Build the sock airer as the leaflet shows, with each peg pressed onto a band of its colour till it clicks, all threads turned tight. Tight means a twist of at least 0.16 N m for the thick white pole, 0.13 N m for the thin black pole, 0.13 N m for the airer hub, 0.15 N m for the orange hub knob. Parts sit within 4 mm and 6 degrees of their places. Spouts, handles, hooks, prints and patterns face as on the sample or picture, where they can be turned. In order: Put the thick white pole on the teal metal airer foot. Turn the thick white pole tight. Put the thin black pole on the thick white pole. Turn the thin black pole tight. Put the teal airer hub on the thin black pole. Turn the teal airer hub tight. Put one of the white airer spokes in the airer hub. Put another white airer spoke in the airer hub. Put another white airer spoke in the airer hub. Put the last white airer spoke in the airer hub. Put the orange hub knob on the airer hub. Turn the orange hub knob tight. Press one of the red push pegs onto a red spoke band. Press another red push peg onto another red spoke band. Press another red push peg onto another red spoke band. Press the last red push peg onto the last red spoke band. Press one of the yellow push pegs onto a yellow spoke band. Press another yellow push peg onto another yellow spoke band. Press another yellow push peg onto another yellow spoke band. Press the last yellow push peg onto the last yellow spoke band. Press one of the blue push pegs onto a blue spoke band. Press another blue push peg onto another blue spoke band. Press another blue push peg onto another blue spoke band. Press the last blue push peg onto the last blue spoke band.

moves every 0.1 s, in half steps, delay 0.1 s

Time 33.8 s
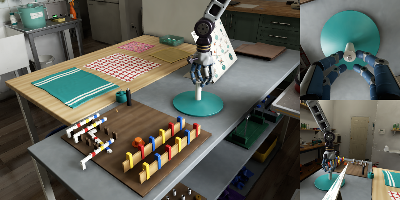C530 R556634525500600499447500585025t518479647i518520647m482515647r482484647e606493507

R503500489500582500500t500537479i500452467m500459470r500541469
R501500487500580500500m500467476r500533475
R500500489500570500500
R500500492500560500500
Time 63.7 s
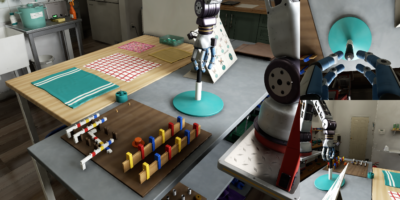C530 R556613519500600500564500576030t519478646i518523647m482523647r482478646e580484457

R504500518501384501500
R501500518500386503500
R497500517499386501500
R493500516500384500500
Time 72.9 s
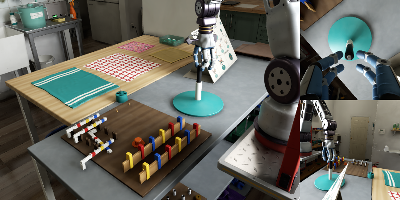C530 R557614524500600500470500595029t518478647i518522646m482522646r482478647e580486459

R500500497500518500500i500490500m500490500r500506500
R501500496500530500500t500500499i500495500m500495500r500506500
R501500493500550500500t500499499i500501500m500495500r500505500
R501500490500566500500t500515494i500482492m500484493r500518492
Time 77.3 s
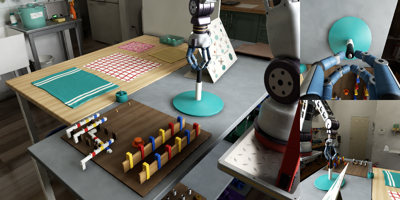C530 R550609518500600500580500440019t517483646i518518646m482508643r482493643e578484454

R493402501500466500500t501489501i500510500m500516503r500484503
R482384504500450500500t501488501i500512500m500519503r500481503
R465384507500440500500t501488501i500512501m500517503r500482503
R438404514499434501500t500489500i500512500m500515501r500484501
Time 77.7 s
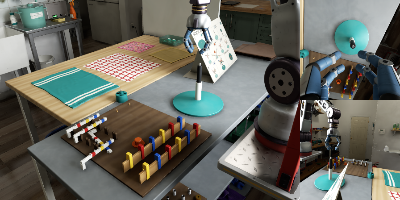C530 R547590519500600501593500464041t518471646i518528646m482524645r482476646e581480446

R414436518497430500500t500489500i500512500m500514500r500486500
R392484522499424499500t500490500i500511500m500513500r500488500
R383522524500420500500t500494500i500507500
R383552527499416501500t500498500
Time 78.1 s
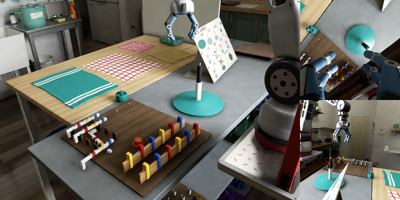C530 R525581524501600500597499523070t518457646i518542646m482542646r482459647e572483450

R390568525500414503500r500498500
R395580522500412503500
R401584520500410503500
R402590521500412503500
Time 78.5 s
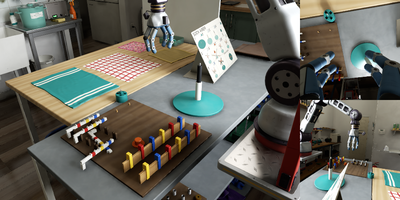C530 R503596529501600499564500577071t518456646i518543646m482543646r482457647e556495462

R407592520500412503500
R409594520500414503500
R412596520500418503500
R414598518499422501500
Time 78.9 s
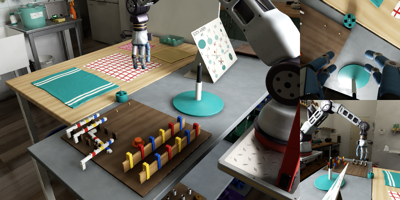C530 R486613533501600499514501599071t518456646i518543646m482543646r482457647e545507470

R415598517500426500500
R418598517501434501500
R424594517500442503500
R438580514500456503500
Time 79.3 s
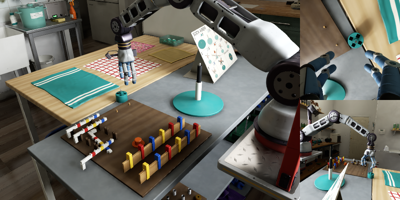C530 R466636537502600499459502591071t518456646i518543646m482543646r482457647e527535478

R453560510500470503500
R476530504501484501500
R493510501
hold
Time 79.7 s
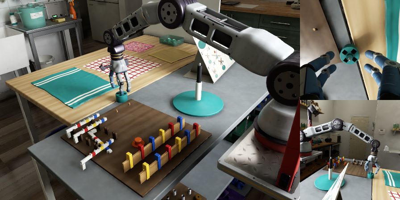C530 R460644539501600499446501584071t518456646i518543646m482543646r482457647e523545480

hold
R500510500t500502500i500498500m500498500r500502500
R500520500t500505500i500495500m500495500r500505500
R500532500501500501500t500509500i500491500m500491500r500509500
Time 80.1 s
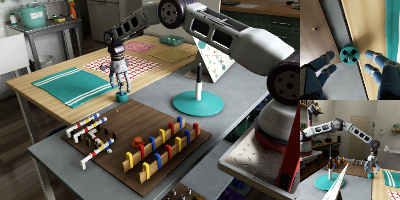C530 R460645539501600499446501584069t518457646i518543646m482543646r482458647e523545480

R500536500503500503500t500510500i500489500m500489500r500511500
R501534499t500511500i500488500m500488500r500512500
R501526499501500501500t500504499i500495499m500495499r500505499
R500516500t500514497i500480495m500480495r500520495
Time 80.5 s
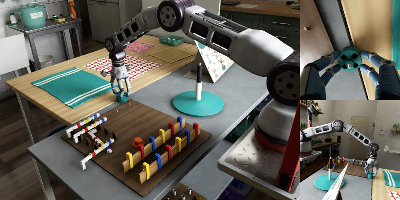C530 R460653538500600501446499584045t518470646i518530646m482530646r482470646e522548480

R500510500t500525491i500464486m500464486r500535486
R500506500t500534485i500454477m500454477r500546476
Rm500456477
R501508499t500531486i500457478m500457478r500544477
Rt499530487i500457479m500458479r500542479
R501508499500498500500i500458479
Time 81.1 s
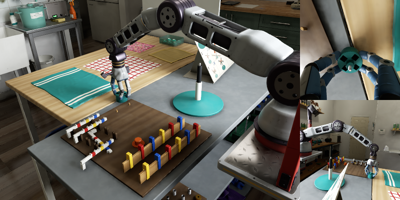C530 R460653539499600501446499584039t519473645i518528645m482527645r482473645e522549480

R501504499
R501488499499496499500
R504464499499490499500
R518426499500468500500
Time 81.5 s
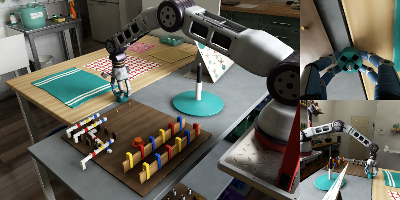C530 R460652538500600501444499583039t519473645i518528645m482528645r482473645e523546480

R538400493500444500500
R564396487500424500500
R581410485500412500500
R591424483499408499500
